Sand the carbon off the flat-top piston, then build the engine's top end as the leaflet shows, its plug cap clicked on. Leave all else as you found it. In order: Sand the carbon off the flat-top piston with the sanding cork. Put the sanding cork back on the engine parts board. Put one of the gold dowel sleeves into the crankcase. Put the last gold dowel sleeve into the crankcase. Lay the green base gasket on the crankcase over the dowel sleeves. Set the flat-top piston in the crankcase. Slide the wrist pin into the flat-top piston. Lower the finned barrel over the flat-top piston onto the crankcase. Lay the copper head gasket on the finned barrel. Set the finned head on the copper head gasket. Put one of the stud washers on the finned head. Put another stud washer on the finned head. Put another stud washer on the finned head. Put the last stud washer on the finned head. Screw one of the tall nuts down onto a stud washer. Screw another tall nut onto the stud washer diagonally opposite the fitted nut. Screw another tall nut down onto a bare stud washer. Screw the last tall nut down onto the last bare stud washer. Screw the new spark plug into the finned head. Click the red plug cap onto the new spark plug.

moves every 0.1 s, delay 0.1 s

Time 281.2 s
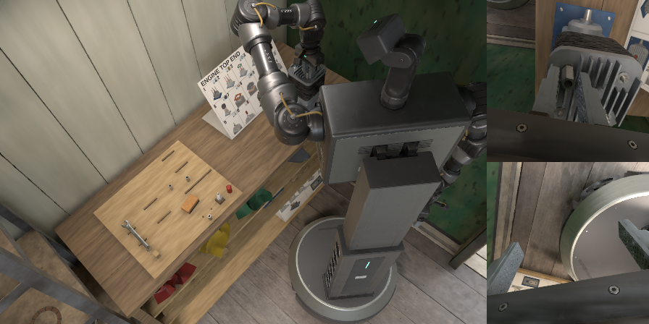C557 R662949454500600500480500402110e683820467 L541804545500600500420500561021e488713523

L500500500499469500500
L500500500500489500500
hold
hold
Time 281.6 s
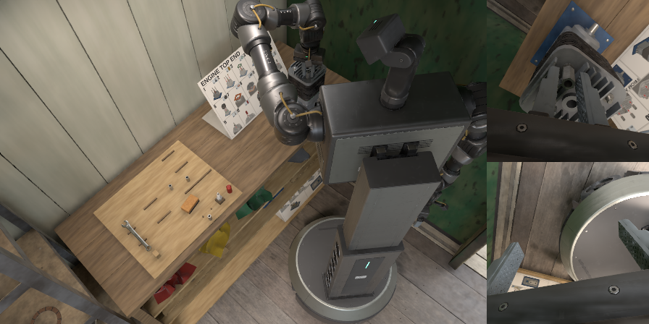C557 R662949454500600500480500402110e683820467 L541804545500600500407500536021e488714523

hold
hold
L500500500500500500488
hold
hold
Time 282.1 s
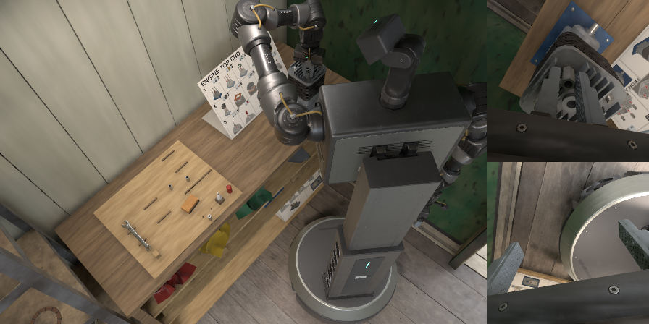C557 R662949454500600500480500402110e683820467 L540804545500600500407500536012e488714523

hold
L500500500500509500500
L500500500500532500500e502493499
L500500500500552500500
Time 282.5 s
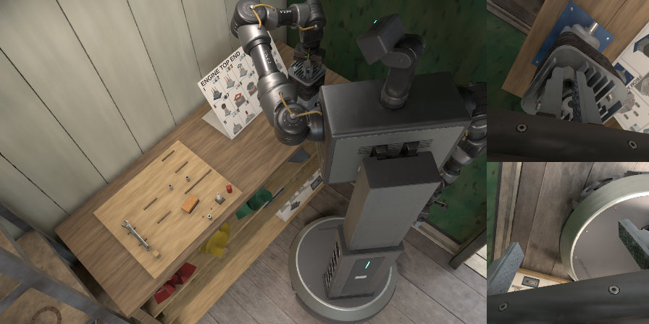C557 R662949454500600500480500402110e683820467 L540804545500600500415500553012e488713523

L500500500500560500500
L500500500500562500500e504490498
L500500500500561500500
L500500500500561500500
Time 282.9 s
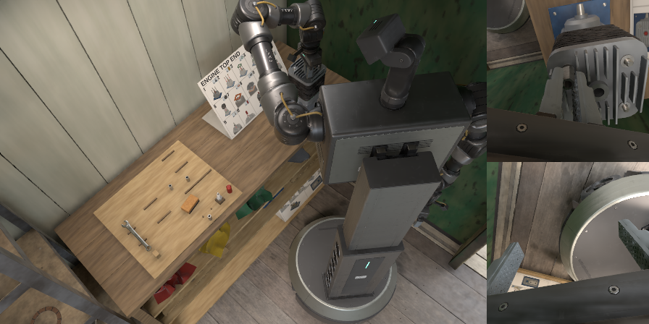C557 R661949454500600500480500402110e683820467 L540804545500600500485500599012e490709523

L500500500500562500500e504490498
L500500500500562500500
L500500500500562500500
L500500500500561500500e505488497
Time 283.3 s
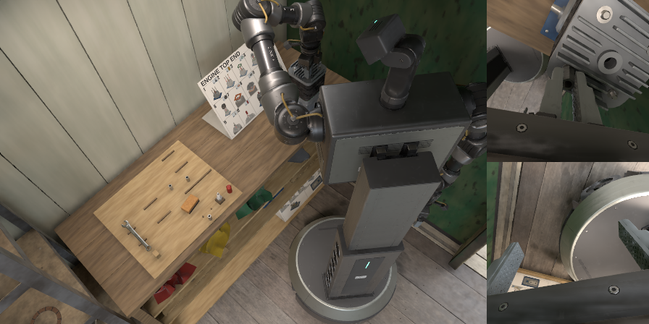C557 R662949454500600500480500402110e683820467 L540804545500600500566500575012e491705522

L500500500500561500500
L500500500500562500500
L500500500500562500500
L500500500500562500500
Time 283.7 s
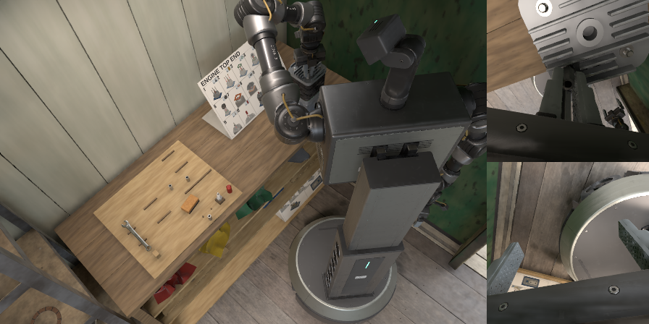C557 R662949454500600500480500402110e683820467 L540804545500600500600500498012e494701521

L500500500500562500500e501499500
L500500500500562500500
L500500500500562499500
L500500500500561500500e500499500
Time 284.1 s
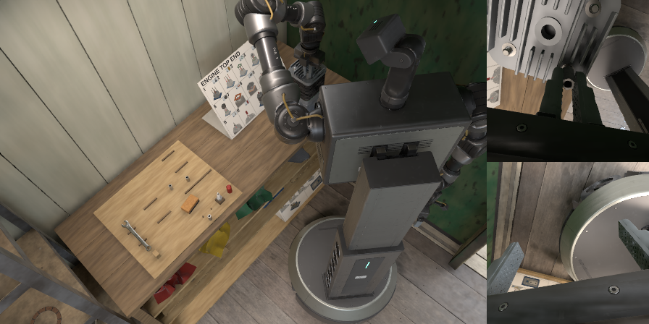C557 R662949454500600500480500402110e683820467 L540804545500600500563500422012e495700521

L500500500500562500500
L500500500500561500500e496502500
L500500500500562500500
L500500500500562500500
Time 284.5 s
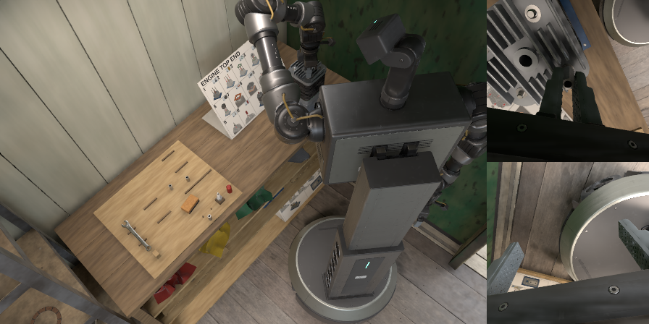C557 R662949454500600500480500402110e683820467 L540804545500600500480500402012e494700521

L500500500500561500500e499501500
L500500500500553500500
L500500500500531500500
hold
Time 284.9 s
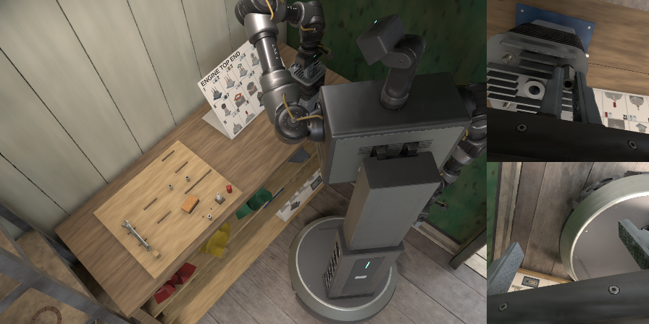C557 R661949454500600500480500402110e683820467 L540804545500600500422500437012e495700521

hold
L500500500500500500510
L500500500500500500509
hold
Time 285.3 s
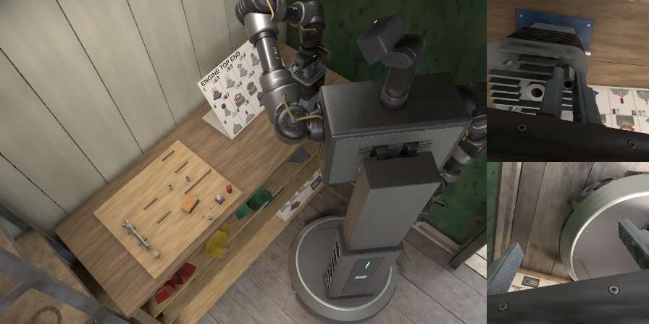C557 R662949454500600500480500402110e683820467 L540804545500600500421500438021e495700521

hold
L500500500500498500500
L500500500500480500500
L500500500500457500500
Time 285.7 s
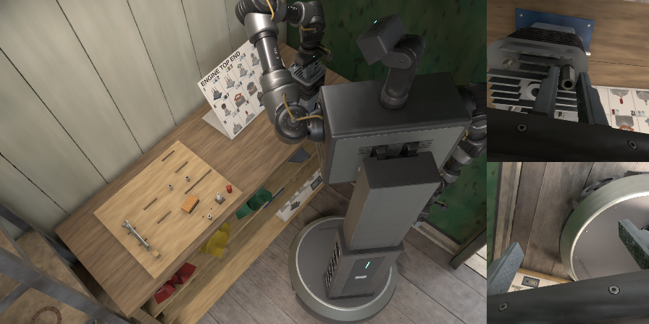C557 R662949454500600500480500402110e683820467 L540804545500600500423500436021e495700521

L500500500500442500500
L500500500500439500500
L500500499500439500500
L500499500500439500500e494508502
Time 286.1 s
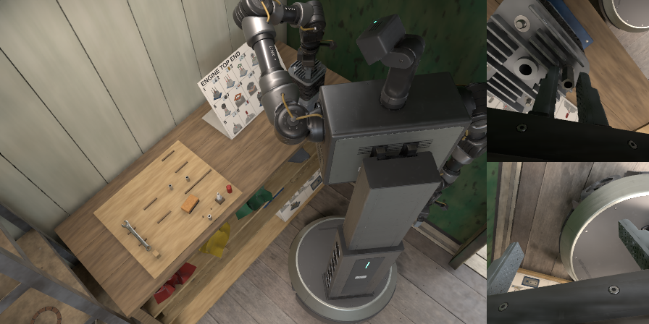C557 R662949454500600500480500402110e683820467 L540804545500600500503500400021e492705522

L500500500500438500500
L500500500500438500500
L500501499500438500500e495508501
L499500500500438500500
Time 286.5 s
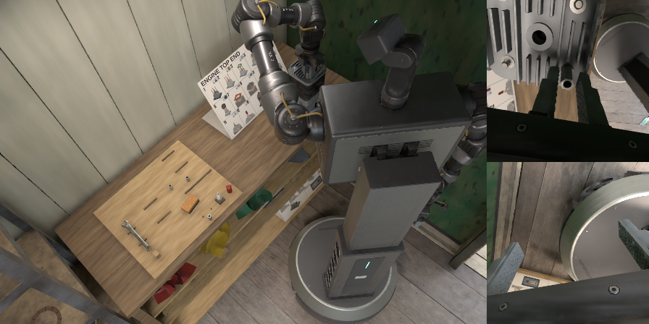C557 R662949454500600500480500402110e683820467 L541804545500600500571500430021e490708523

L500499500500438500500
L500499500500438500500
L500500500500438500500e499505501
L500500500500438500500e502497500
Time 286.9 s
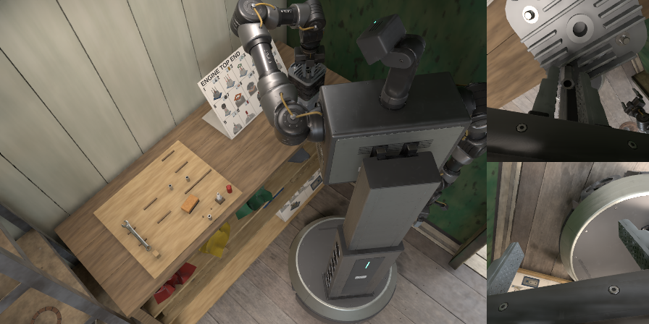C557 R662949454500600500480500402110e683820467 L540804545500600500598500521021e488712523

L500500499500439500500
L500500499499438500500e501504501
L500501500499438500500e502498500
L500500501500438500500
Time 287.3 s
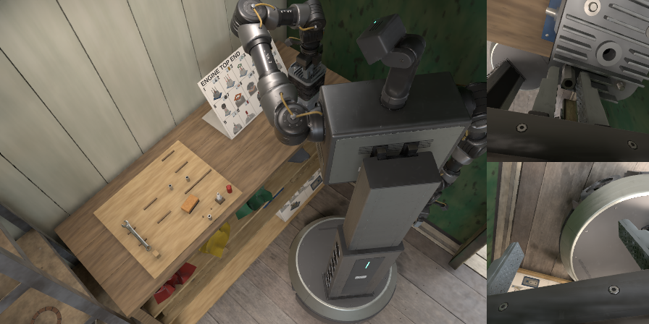C557 R662949454500600500480500402110e683820467 L540804545500600500547500588021e488712523

L500499500500438500500e499502500
L500500499500439500500e500497499
L500500499500439500500
L500499500500438500500e499501500
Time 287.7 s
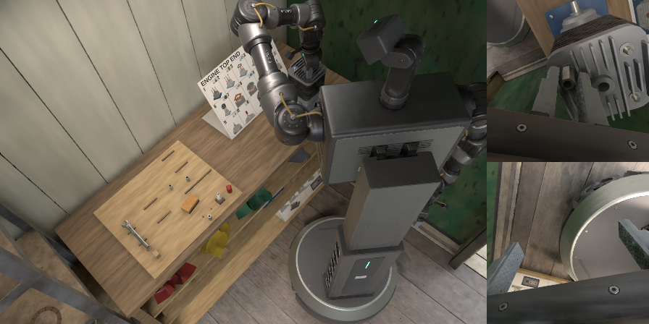C557 R662949454500600500480500402110e683820467 L540804545500600500463500593021e488712523

L500500500499438500500e501498500
L500500500499439500500e500495499
L500500500500458500500
L500500500500481500500
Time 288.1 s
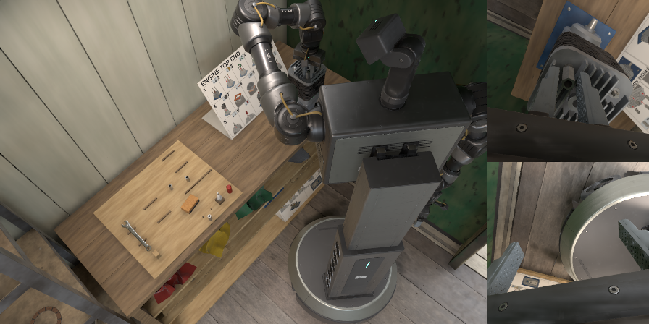C557 R662949454500600500480500402110e683820467 L540804545500600500408500540021e489711523

hold
hold
L500500500500501500488
hold
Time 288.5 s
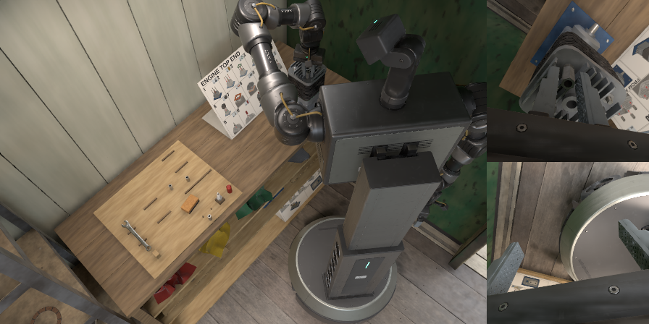C557 R662949454500600500480500402110e683820467 L540804545500600500407500537021e489712523

hold
hold
L500500499500501500500
L500500499500519500497
L500500499500543500497
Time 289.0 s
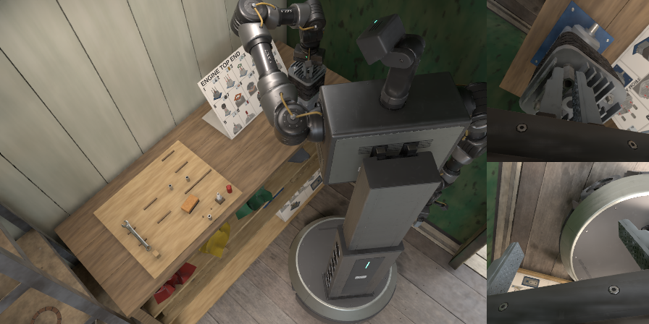C557 R662949454500600500480500402110e683820467 L540804545500600500408500539012e489711523

L500500499500558500497e504489498
L500500499500562500500
L500500499501561500500
L500500500500562500500
